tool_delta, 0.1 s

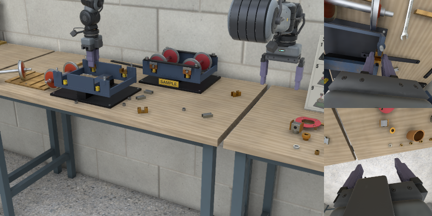R 364 428 1210, 0 100 0, 88 0 -48, 94. L -312 542 1806, 0 100 0, 48 0 88, 24. Base. Camera 638, 0 39 92, 100 0 0

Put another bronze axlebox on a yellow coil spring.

R500500500 L501500479500500500500 B500500500
